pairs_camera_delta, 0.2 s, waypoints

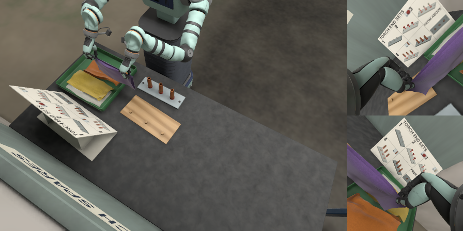R -412 -295 1042, -2 43 90, -51 77 -38, 0, tips 13 24 105, 18 36 103, 3 37 104. L -229 -194 998, -2 43 90, 51 -77 38, 0, tips 13 -23 105, 17 -35 103, 4 -35 104. Base. Camera 1028, 2 -42 -91

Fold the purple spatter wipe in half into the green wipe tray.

R: position x=+0 y=+1 z=+0 rotation rx=+0.1 ry=-0.1 rz=+0.1 thumb thumb_x=+3 thumb_y=+28 thumb_z=-11 index index_x=-3 index_y=-14 index_z=-8 middle middle_x=+1 middle_y=-7 middle_z=-4 | L: position x=+0 y=+1 z=+0 rotation rx=+0.1 ry=-0.1 rz=+0.0 thumb thumb_x=+3 thumb_y=-30 thumb_z=-12 index index_x=-3 index_y=+13 index_z=-8 middle middle_x=+1 middle_y=+6 middle_z=-4 | base forward=-8 left=-42 turn_left=-0.1
